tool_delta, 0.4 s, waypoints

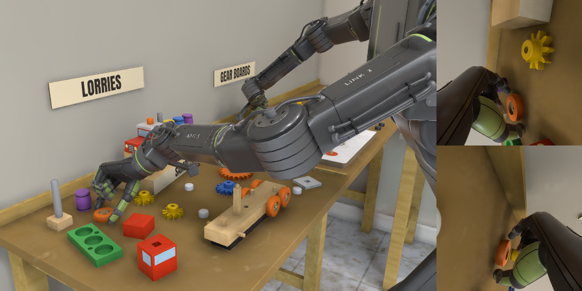R 198 428 1562, 69 62 38, -48 0 88, 38, tips 15 10 124, 15 83 125, 6 43 74, -10 40 66, -22 39 60. L -240 428 778, -48 79 -39, 62 -1 -78, 38, tips 15 -10 125, 15 -83 125, 6 -43 74, -10 -40 66, -21 -39 60. Base. Camera 1244, 0 34 94, 100 -1 0

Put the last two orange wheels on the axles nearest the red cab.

R500500500500500500492t500506500i500494500m500500500r500500500l501501500 L500500500501501499493t500495500i500506500m500500499r500500500l500500500 B500500500
